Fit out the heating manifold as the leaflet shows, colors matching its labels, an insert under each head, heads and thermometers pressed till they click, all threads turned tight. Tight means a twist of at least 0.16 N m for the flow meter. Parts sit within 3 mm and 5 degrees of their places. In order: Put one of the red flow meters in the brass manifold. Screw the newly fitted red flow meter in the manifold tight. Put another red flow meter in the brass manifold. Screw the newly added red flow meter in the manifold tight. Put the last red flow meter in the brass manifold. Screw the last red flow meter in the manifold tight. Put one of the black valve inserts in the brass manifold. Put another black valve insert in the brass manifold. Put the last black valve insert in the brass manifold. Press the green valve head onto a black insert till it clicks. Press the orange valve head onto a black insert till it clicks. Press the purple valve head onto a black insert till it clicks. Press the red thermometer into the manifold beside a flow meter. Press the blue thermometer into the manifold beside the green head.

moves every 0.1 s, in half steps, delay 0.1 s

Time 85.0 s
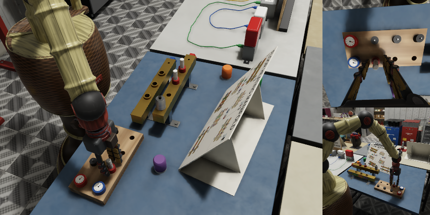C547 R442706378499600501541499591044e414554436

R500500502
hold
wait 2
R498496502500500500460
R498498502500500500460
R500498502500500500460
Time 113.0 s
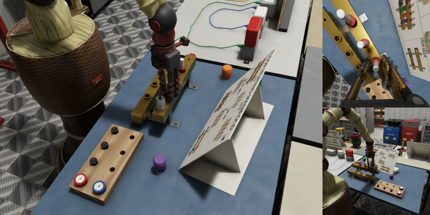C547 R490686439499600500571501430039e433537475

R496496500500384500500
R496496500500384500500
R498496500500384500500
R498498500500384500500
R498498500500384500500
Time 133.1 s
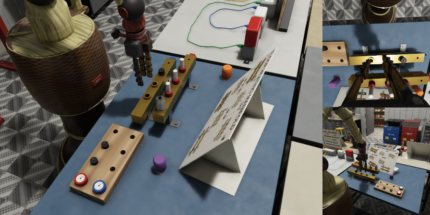C547 R466683453500600502539498592040e418527485

R434514400
R434514400496502502500
R434518400
R436520400
R436522402
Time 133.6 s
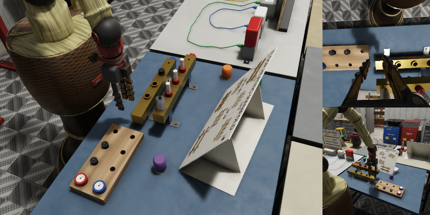C547 R450688427500600502540499592040e413530472

R438524405
R439528409
R447530417
R459530436
R473528460
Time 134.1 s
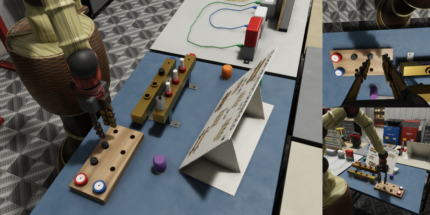C547 R436695404500600502540498592040e408537456

R486524481
R494518496
R498508500
hold
R500498502
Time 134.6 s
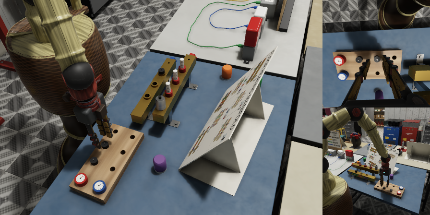C547 R433700400499600501540499592040e408542450

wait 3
R500498502500502500500
hold
R500504504
R502514506
R501524508
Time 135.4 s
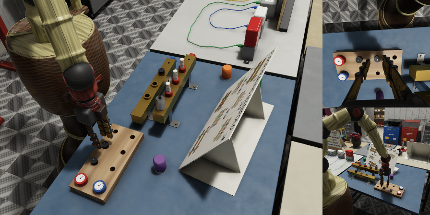C547 R433701400499600501541500591040e409542449

R502526506
R500520504
R498512502
R498504502
hold
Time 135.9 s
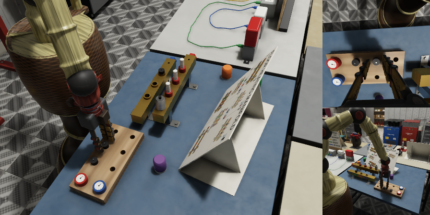C547 R433707401499600501541499591040e410546447

hold
hold
R500498502
hold
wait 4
R502496506
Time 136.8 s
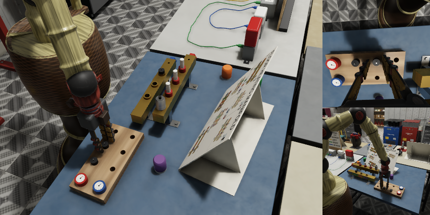C547 R433707401499600501541500591040e410546446

hold
hold
hold
R500496502500500500460
hold
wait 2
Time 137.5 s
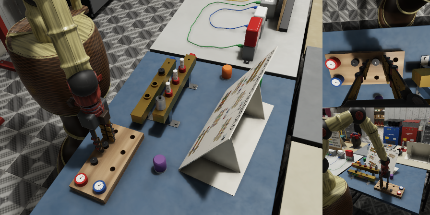C547 R434707401499600501541499591040e411546447

hold
hold
hold
hold
hold
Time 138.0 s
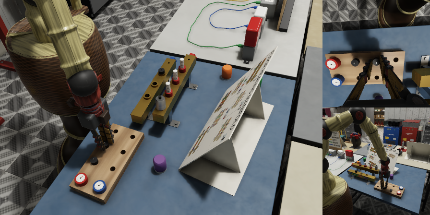C547 R434707401499600501541500591023e411546447

hold
hold
hold
R498490502
R498476504
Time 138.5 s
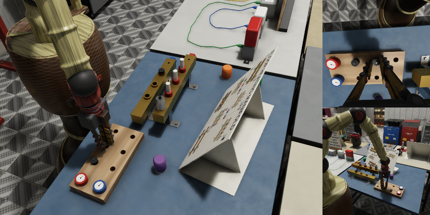C547 R434707401499600501541499591022e411546447

R502460506
R509446515
R521442534
R539446559
R554454579
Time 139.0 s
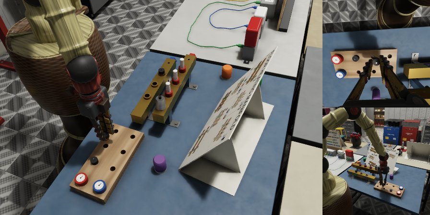C547 R436696406499600500541500591022e409539453

R561462589
R563468593502498500500
R562472595
R563476593
R562478595
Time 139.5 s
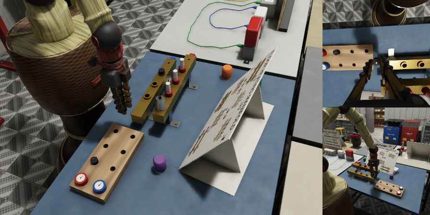C547 R452688428498600500540501592022e414531469

R565480594
R564482596502498498500
R565484594
R561490589
R554496579
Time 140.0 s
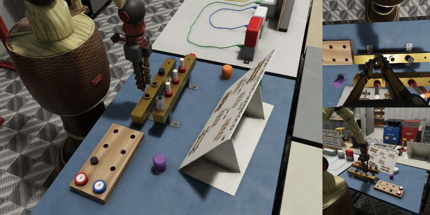C547 R468684452498600499539502592022e419528483

R541504562
R527512542
R512516521
R503514508
R500506500502500498500
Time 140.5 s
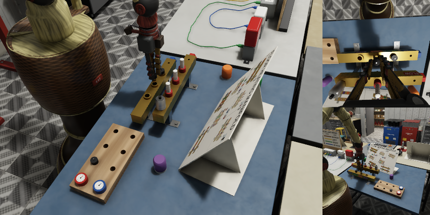C547 R477687464498600500539501592022e425530488

R498502500
R498498500
hold
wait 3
R496496498
R496498496
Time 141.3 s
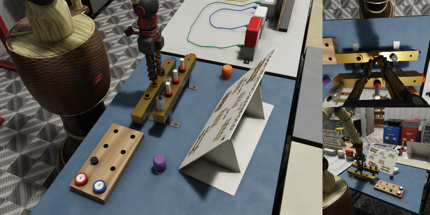C547 R477688464499600501539500592022e425530488

hold
R496498498
hold
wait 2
R496500500
R496506502
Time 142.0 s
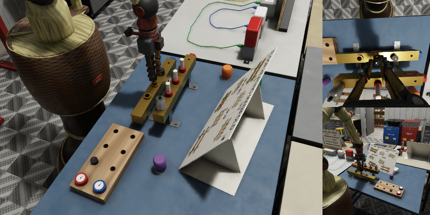C547 R477688463499600501539500592022e425530488

R496508500
R498508500
R498508500
R496510500
R496510500
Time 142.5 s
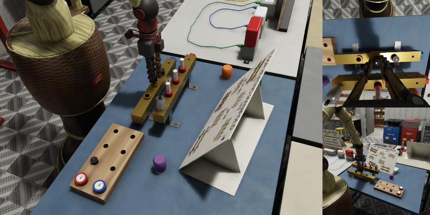C547 R477690464499600501539500592022e427532487

R498508500
R496508500
R496510498
R496510498
R498508498
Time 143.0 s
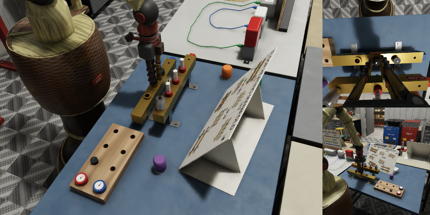C547 R476694464499600501539499592022e429534486

hold
R498500498
hold
hold
R498498500500500500500
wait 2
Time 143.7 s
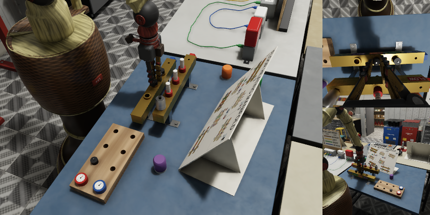C547 R476695464499600501539499592022e430534485

hold
R498496500
hold
hold
hold
R496496500500500500518
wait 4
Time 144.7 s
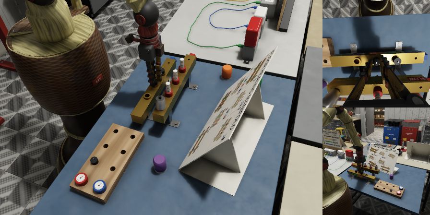C547 R476695464499600501539499592024e430534486

hold
hold
hold
R498494500
R498482498
R495466492
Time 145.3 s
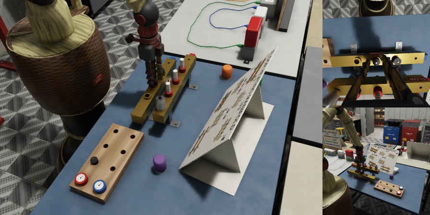C547 R476694464499600501539499592040e429534486

R484456477
R471456460
R453472434500500500500
R443490413498500500500
R436504402
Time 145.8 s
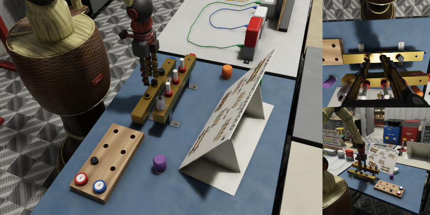C547 R471686456499600501539499592040e422529484

R436506400
R436506400
R434506402498502502500
R434508402
R434508400
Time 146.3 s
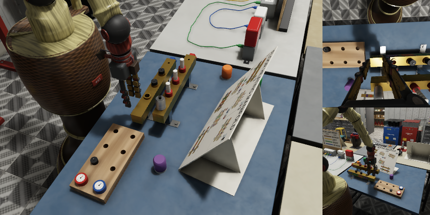C547 R456688431500600502540499592040e415531472

R434508400
R436510402
R436512404
R436514404
R439518407
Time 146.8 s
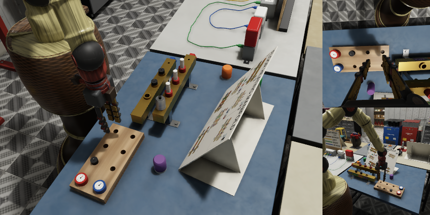C547 R440691406500600502540498592040e409536457

R445522415
R457526434
R470526455
R484522479
R493518493
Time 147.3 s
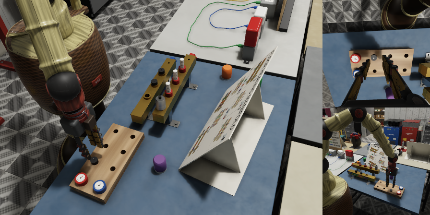C547 R427697386500600502540498592040e404543444

R498510500498502500500
R500502502498502500500
hold
hold
hold
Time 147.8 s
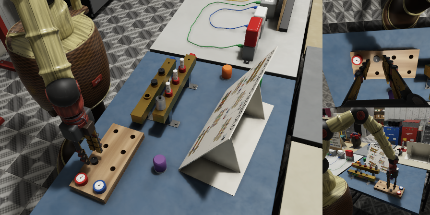C547 R426700385499600501541499591040e404545442

hold
hold
R502496504
hold
hold
R500496504
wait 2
R500504502
